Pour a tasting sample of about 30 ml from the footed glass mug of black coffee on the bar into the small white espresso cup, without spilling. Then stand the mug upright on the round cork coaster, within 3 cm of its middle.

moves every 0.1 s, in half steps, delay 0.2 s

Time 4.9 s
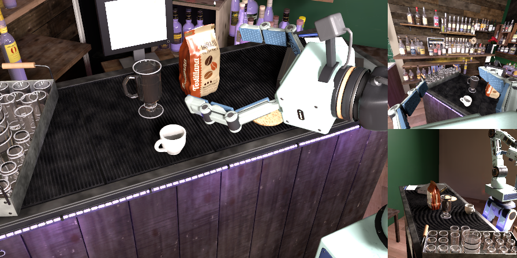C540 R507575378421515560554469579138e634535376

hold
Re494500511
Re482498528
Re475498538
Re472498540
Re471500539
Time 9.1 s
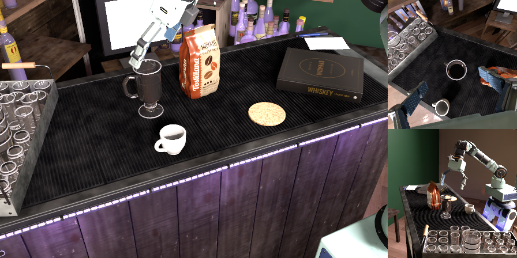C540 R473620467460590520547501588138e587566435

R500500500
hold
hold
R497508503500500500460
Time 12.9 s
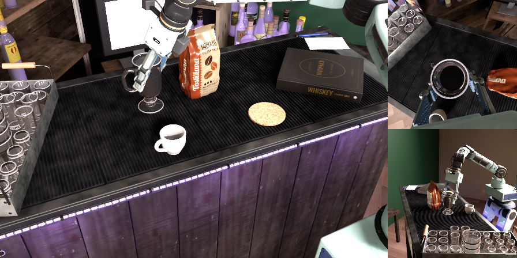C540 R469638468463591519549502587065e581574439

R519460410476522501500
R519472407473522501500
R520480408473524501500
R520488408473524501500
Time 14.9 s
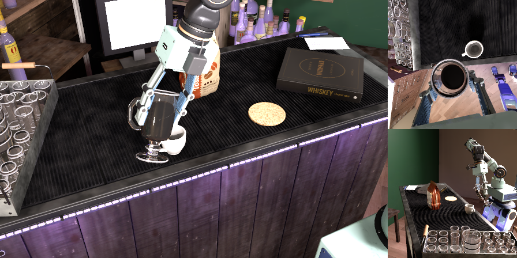C540 R480628416462591487581540542065e595559431

R503548509483500505500
R501562507481500507500
R501558504481502507500
R501546501483500505500
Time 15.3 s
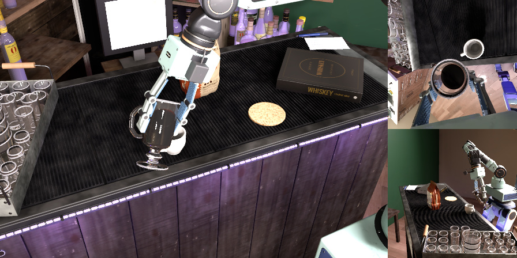C540 R480636417459589479580546538065e596565436

R501530501489500503500
R500518500494500503500
R501506499497500503500
hold
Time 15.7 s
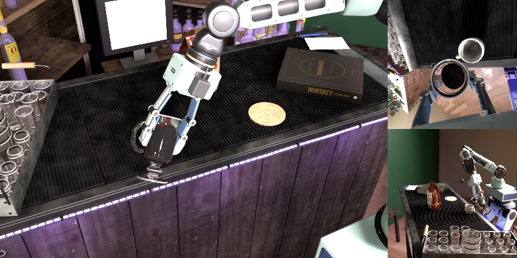C540 R480646417456585470579552533065e598576442

hold
R500498500
hold
hold
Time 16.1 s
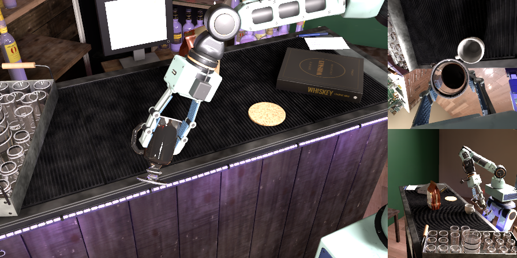C540 R480646417455584469578553532065e599577443

R503500500491500503500
R504502501484500504500
R503504503481500507500
R501506501480500508500
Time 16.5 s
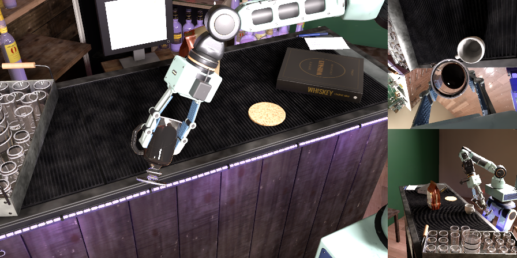C540 R481647417455582466578555530065e599578443

R500504500481500507500
R500502503487500504500e508518506
R501500501493500501500
R501498501496502501500e503492497
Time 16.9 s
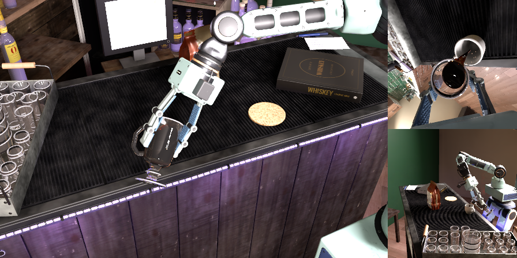C540 R481648417451575455575562522065e602589447

R501498501
R501498501497500503500
hold
R501498501497500500500e500492497
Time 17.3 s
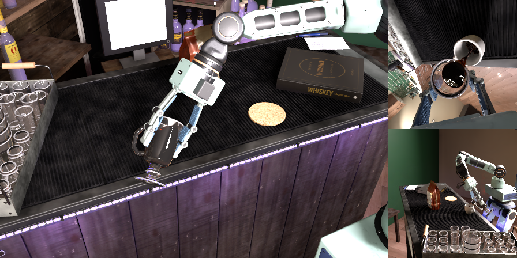C540 R481648417450573453575564520065e603588447

R501498499497500500500e499486496
Re500490497
R501498501497500503500
R501496501
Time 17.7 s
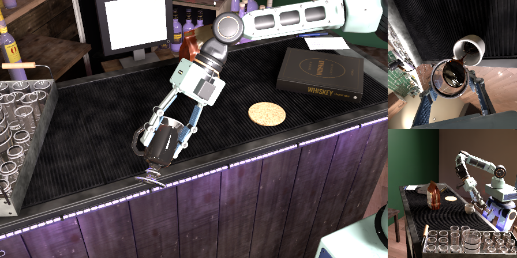C540 R481649417450572452574564519065e603587447

R501496501496500501500
hold
hold
hold
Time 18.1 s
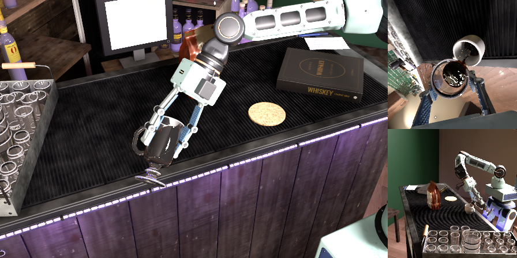C540 R481648418449570450574565518065e604588447

R500496497507500499500
R500496497516500496500
R500492497521500493500
R501488499523500492500
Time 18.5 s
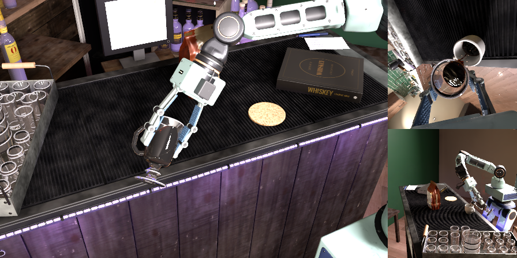C540 R481648417450573453574564520065e603587447

R501488499521500493500
R500490500517500495500
R501492501513500496500
R501496501509500497500
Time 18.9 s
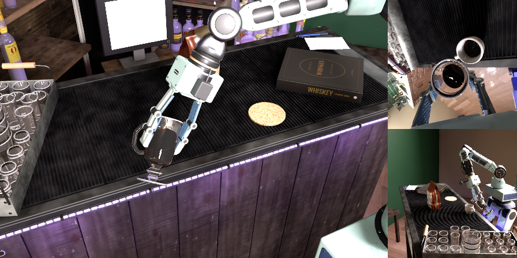C540 R481647417454582466578555530065e600574441

hold
hold
R501496501
hold
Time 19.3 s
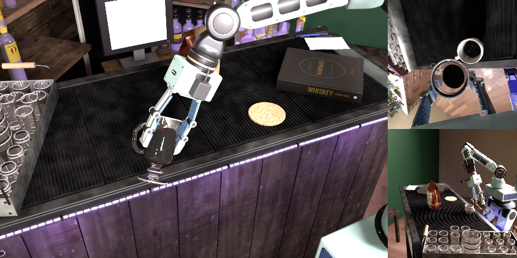C540 R481646417456585471579552533065e598569439

hold
hold
hold
hold
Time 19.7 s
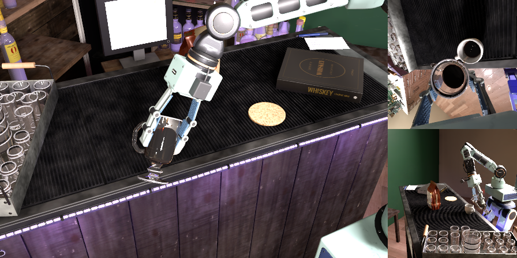C540 R481646417456585471579552533065e598569439

hold
hold
hold
hold
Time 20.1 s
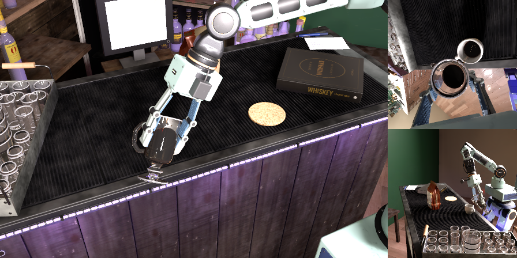C540 R481646417456585471579552533065e598570439

R501486499501500499500
R503470500504500499500
R508448503509500497500
R520434509514502495500
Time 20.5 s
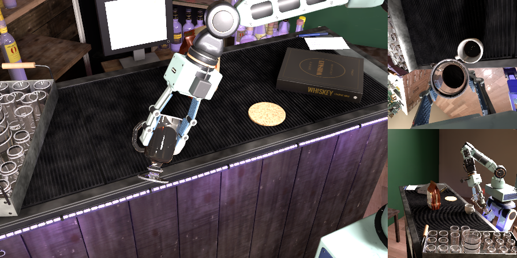C540 R481644417456585472579551533065e598569438

R539432526520504492500
R556438541527504491500
R571452554529504489500
R577470560529504489500
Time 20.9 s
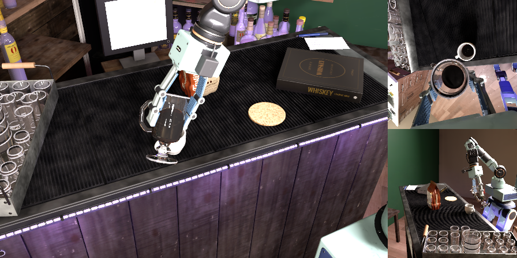C540 R487631421460590484582543538065e601559431

R581484564529504489500
R581494564526504489500
R579502562524504488500
R582506565524502488500
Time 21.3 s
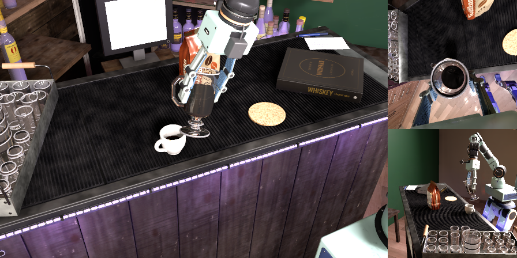C540 R504626434467594505586527543065e612549420

R581510561521502491500e544494471
R581514561520504492500e544496474
R579518562520504492500e540496475
R577520560517502492500e536498477
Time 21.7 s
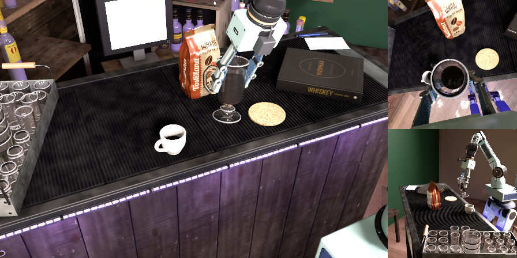C540 R522628448475594523589513545065e621545412

R572526555514502492500e533502479
R565528551511502495500
R554528542509502497500
R546528533
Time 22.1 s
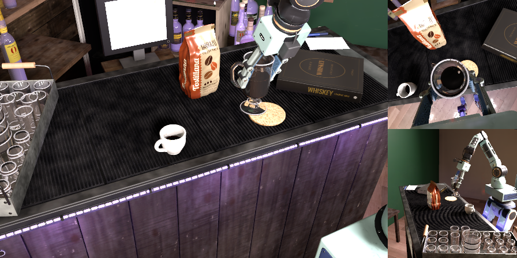C540 R538633461480592535590503544065e630545407

R533528523503500500500
R522526515501500499500
R511520506
R504514501
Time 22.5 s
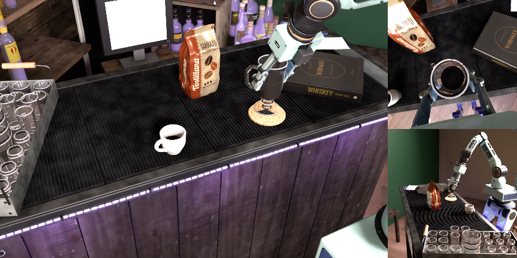C540 R547640468481590538590501544065e635547406

hold
hold
hold
hold
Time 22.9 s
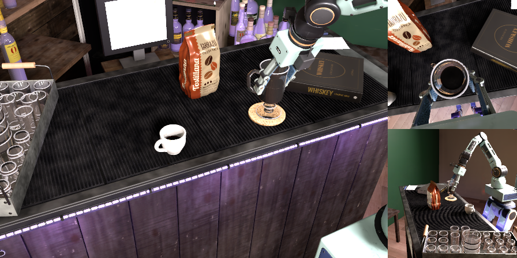C540 R548643468482591538590500544065e635548407

hold
hold
R500500500
R500504500
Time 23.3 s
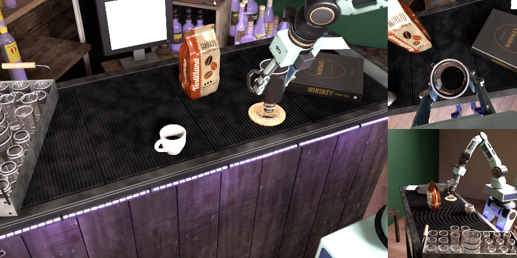C540 R548643468482591538590500544065e635548407

R500506500
R501504499
R501504499
R500498500
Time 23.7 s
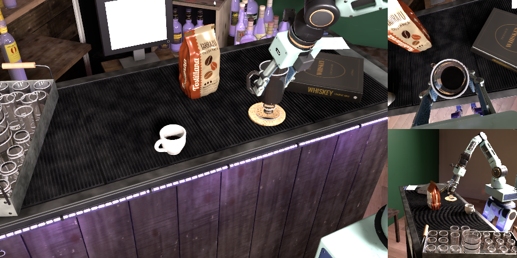C540 R548644468481591538590500544065e634548408

R500496500
hold
hold
hold
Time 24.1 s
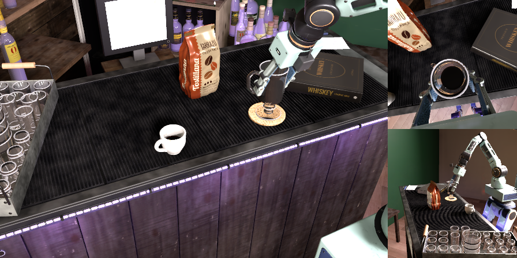C540 R548644468482591538590500544065e635548407

hold
R500500500500500500535
hold
hold
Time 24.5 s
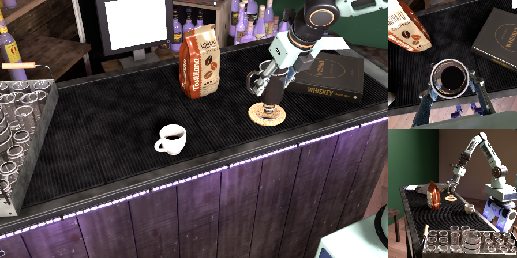C540 R548644468482591538590500544065e634548408

hold
hold
hold
R501496496
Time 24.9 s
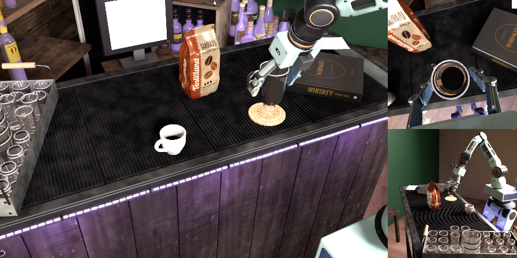C540 R548644468482591538590500544100e634548408

R503490494
R506476489
R509462483
R512448475
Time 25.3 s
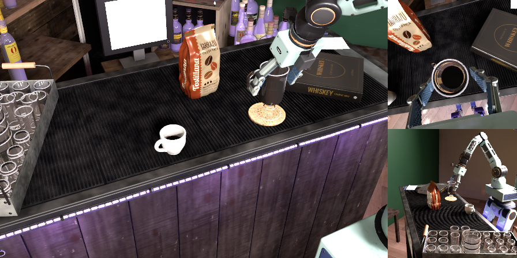C540 R548642467482591538590500544100e635547407

R515438466
R518428461
R521424455e540506461
R521428455e537510470
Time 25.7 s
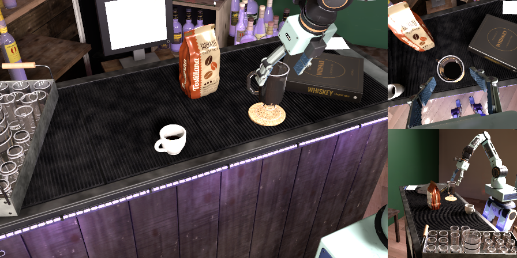C540 R551630461481590538590500544100e640546399

R518438461e530508477
R513454471
R509468480
R506482489
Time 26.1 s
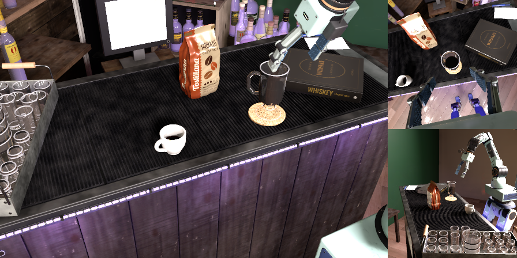C540 R555615452481590539590500544100e648547391

hold
hold
hold
R499500499
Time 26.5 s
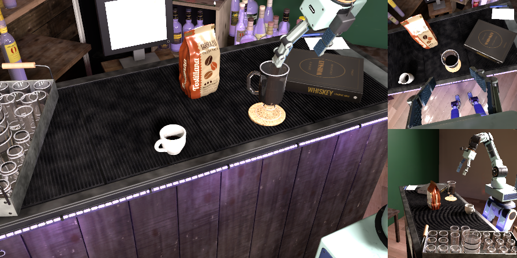C540 R557612450481590538590500544100e650548390

hold
R499500499
hold
hold
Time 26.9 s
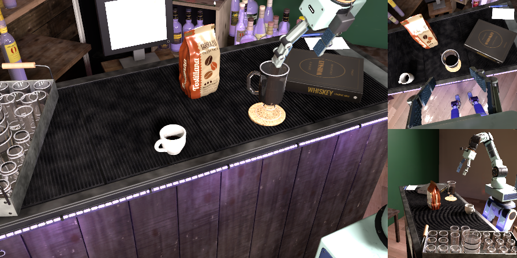C540 R556612450482591538590500544100e650548390

hold
hold
hold
hold
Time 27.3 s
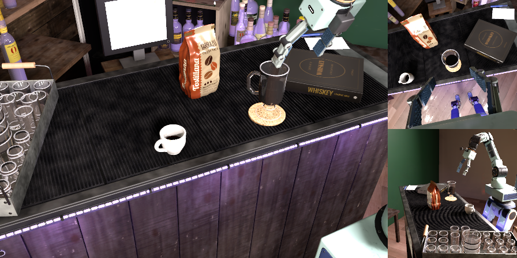C540 R556612450482591538590500544100e650548390

hold
hold
hold
hold
